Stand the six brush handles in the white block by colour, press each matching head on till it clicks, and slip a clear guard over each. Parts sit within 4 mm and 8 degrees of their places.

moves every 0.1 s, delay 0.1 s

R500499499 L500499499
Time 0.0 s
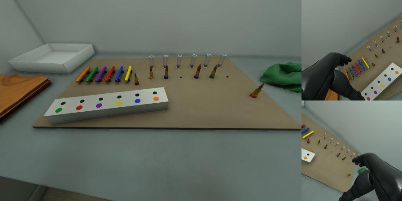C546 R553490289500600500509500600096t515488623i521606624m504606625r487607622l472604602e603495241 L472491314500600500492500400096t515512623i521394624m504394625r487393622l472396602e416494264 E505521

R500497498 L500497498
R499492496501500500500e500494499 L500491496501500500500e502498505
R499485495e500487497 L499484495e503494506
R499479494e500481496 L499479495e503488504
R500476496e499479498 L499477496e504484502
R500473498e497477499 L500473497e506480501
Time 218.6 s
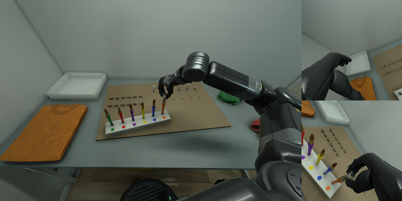C547 R522597351500600499445501583011t515533624i524559625m506559625r490543556l478542551e609570312 L429505344500600500529500404096t515512623i521394624m504394625r487393622l472396602e409516278 E483544

hold
hold
hold
Rt500508498i499497499m499495498
R500499499t500503499i500499499m500498499
Rt500499500i500501500m500501500
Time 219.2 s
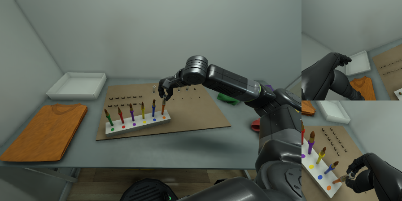C547 R522599351500600499445501583011t515533624i524559625m506559625r490543556l478542551e610571311 L429505344500600500529500404096t515512623i521394624m504394625r487393622l472396602e409516278 E483544

Rt500499500i500501500
Rt500498500i500502500m500502500
R499497498t500498500i500503500m500503500
R499492498t500494500i500506500m500507500r500499501l500499501
R499484499i500507500m500508500r500497503
R503471503500501500500r500498506l501498505
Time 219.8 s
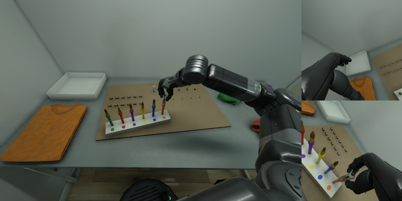C547 R522598351500600499445501583020t515529625i524563625m506563625r490542556l478542551e609570311 L429505344500600500529500404096t515512623i521394624m504394625r487393622l472396602e409516278 E483544

R508463509500503500500l500499504
R518468522500505500500l501498504
R527484533500507500500i499500500r500500502l500499504
R534499540500509500500r500500502e511496491
R535510541500510500500r500500502
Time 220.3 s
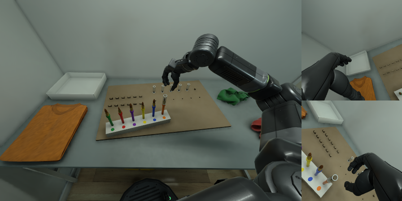C547 R529586359500600499450501587029t515525625i524569625m506569625r490540562l479539557e610566312 L429505343500600500529500404096t515512623i521394624m504394625r487393622l472396602e409516278 E483544

R534517540501510500500r500500502l500500501
R533521539501509500500r500500502
R532523538501509500500r500500502
R532524537501510499500
R532525537501510499500
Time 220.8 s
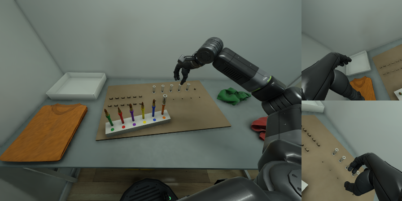C547 R546594380499600499465501594029t515525625i523568625m506569625r490540566l478539559e613567309 L429505343500600500529500404096t515512623i521394624m504394625r487393622l472396602e409516278 E483544

R531525537501509500500
R531526537501509500500
R530527537501510500500
R530527537501510499500e487506510
R530527536501509499500
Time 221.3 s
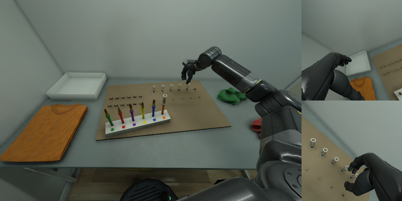C547 R562608399500600499481501598029t515525625i523568625m506569625r490540566l478539559e610572310 L429505343500600500529500404096t515512623i521394624m504394625r487393622l472396602e409516278 E483544

R528526534501508500500
R524525529501507500500
R516519521
R509513512
R502506504
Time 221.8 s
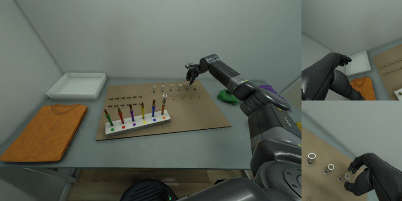C547 R576622415500600499493501600029t515525625i523568625m506569625r490540566l478539559e602575316 L429505343500600500529500404096t515512623i521394624m504394625r487393622l472396602e409517278 E483544

hold
hold
R499498499
hold
R499500499
R499503499
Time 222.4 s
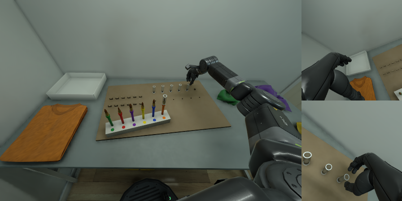C547 R577624416500600500493500600029t515525625i523568625m506569625r490540566l478539559e601576317 L429505343500600500529500404096t515512623i521394624m504394625r487393622l472396602e409516278 E483544

R499509499500501500500
R498515499
R498516499
R499512499
R500506499
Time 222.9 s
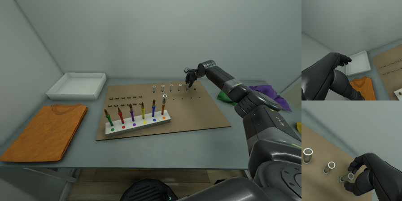C547 R576630416500600499494501600029t515525625i523568625m506569625r490540566l478539559e599578317 L429505343500600500529500404096t515512623i521394624m504394625r487393622l472396602e409517278 E483544

hold
hold
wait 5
Rt500506500i500497500m500495500
R499499499
Ri500497500m500495500
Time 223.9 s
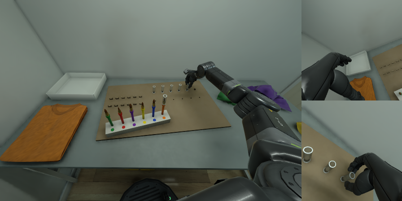C547 R576631417500600500494500600024t515527625i523567625m506567625r490540566l478539559e599579317 L429505343500600500529500404096t515512623i521394624m504394625r487393622l472396602e409517278 E483544

Rt500505500i500497500m500495500
Rt500504500i500497500m500495500
Rt500505500i500496500m500495500
Rt499500500m500500499
Ri500496500m500501499
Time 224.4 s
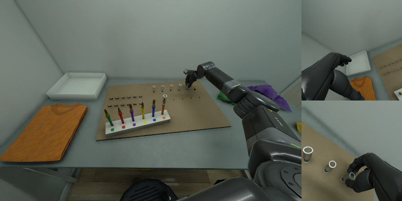C547 R576632417500600500494500600014t516532625i523562625m506561626r490540566l478539559e599579317 L429505343500600500529500404096t515512623i521394624m504394625r487393622l472396602e409517278 E483544

Ri500496500
R500498498i500496500
R500491498t501505499i500501500m500499500
R500482498t501510497i500499499m500497499r500500498l501501499
R498470498t501508498i500500499m500498499r500500497l501501498
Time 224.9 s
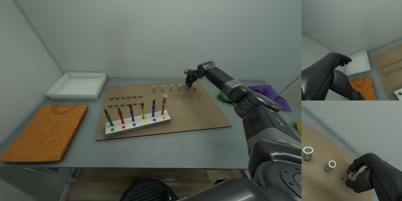C547 R576630416500600500494500600014t515532625i524560625m506562625r490540566l478539559e599579317 L429505343500600500529500404096t515512623i521394624m504394625r487393622l472396602e409517278 E483544

R495463495500498500500i499497499m500497499l501501497
R488456488500495500500t500506499i499496499m500496499r500500497e510483498
R481452480500491500500t500507498i499495499m500495499r500500497l500500498
R474455472500489500500r500500497l500500498
R469460467500487500500t501509497m499495498r500500497l500500498
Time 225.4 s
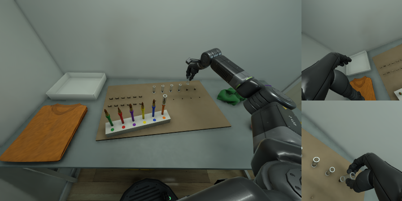C547 R571610411500600500486500599012t515534624i524559625m507562625r490540561l479540556e604572315 L429505343500600500529499404096t515512623i521394624m504394625r487393622l472396602e409516278 E483544

R465466463500487500500t501510497r500500497l500501498
R463469461499487500500t501511496i499495498m500494497l500501498
R461473460499487500500t501511497r500501498l500501498
R460475460499486500500l500501498
R459478458500486501500r500501499
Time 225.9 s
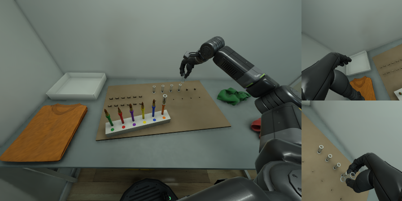C547 R554595393501600500464500593011t515534624i523559625m507562625r490541558l478541552e609568312 L429505343500600500529500404096t515512623i521394624m504394625r487393622l472396602e409516278 E483544

R459478458500486501500e500493501
R460480458499487500500r499501499
R459481458499487500500
R458483457499487500500
R458483457500487500500r500502499
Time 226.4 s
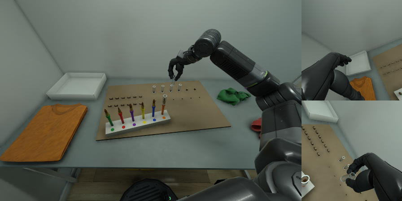C547 R534585373500600500444500583011t515534624i523559625m507562625r490542557l478542551e609566313 L429505343500600500529500404096t515512623i521394624m504394625r487393622l472396602e409516278 E483544

R459485457500487500500
R459488457499487500500
R461494459499488500500e483497513
R463499462500490500500t501509497i499497499m499495498
R474506473t501508497m499496498
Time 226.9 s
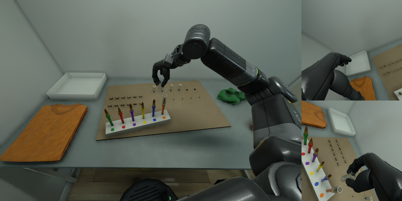C547 R514580352501600500427501569011t515534624i523559625m507562625r490543556l478542551e602564319 L429505343500600500529500404096t515512623i521394624m504394625r487393622l472396602e409516278 E483544

R486510485500498501500t501507498
R495508494i500497499
Rm500496499
hold
hold
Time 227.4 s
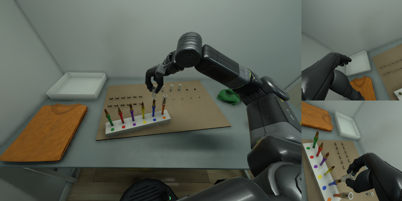C547 R508583346500600500425500566011t515534624i524559625m506562625r490543556l478542551e598566321 L429505343500600500529500404096t515512623i521394624m504394625r487393622l472396602e409516278 E483544

hold
R501502499500500499500
R501505498
R501511498500500499500
R500514499
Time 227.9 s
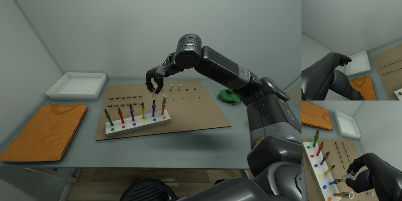C547 R509585346501600500425501566011t515534624i524559625m506562625r490543556l478542551e599566320 L429505343500600500529500404096t515512623i521394624m504394625r487393622l472396602e409516278 E483544

R500517499
R500517499
R499517498
R499516498
R500515499t500509498i499496499m500495498
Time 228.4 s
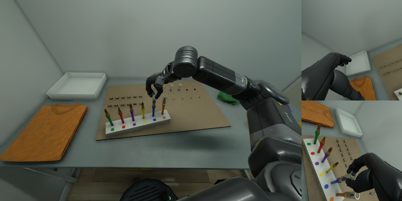C547 R509593346501600500425501566011t515534624i524559625m506562625r490543556l478542551e600570319 L429505343500600500529500404096t515512623i521394624m504394625r487393622l472396602e409516278 E483544

R500512499t500510497
R500510499i499495499
R500509499m500494498
hold
Rt501510497
